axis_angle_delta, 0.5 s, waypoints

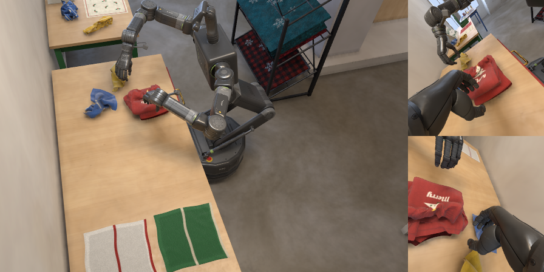R 538 -57 922, 0 0 -100, 57 82 0, 34, tips 15 23 124, 21 71 125, 4 71 125, -12 71 122, -28 73 109. L 441 203 920, 1 -9 -100, -13 99 -9, 46, tips 15 -17 124, 21 -77 126, 4 -77 126, -13 -77 122, -28 -79 109. Base. Camera 690 1542 2383, -24 -57 -78, -95 31 6

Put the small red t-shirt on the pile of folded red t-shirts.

right position: 0.9 -2.9 -0.9; rotation: 0.01 0.01 1.00 14.3; gripper: 3.3; thumb: -0.1 0.1 0.0; index: 0.0 -0.1 0.0; middle: 0.0 0.0 0.0; ring: 0.0 0.0 0.0; little: 0.0 -0.1 0.0
left position: 3.7 -4.6 -3.7; rotation: -0.53 -0.07 -0.85 6.6; gripper: 4.5; thumb: 0.0 0.0 0.0; index: 0.0 0.0 0.0; middle: 0.0 0.0 0.0; ring: 0.0 0.0 0.0; little: 0.0 0.0 0.0
base: 0.0 0.0 0.0
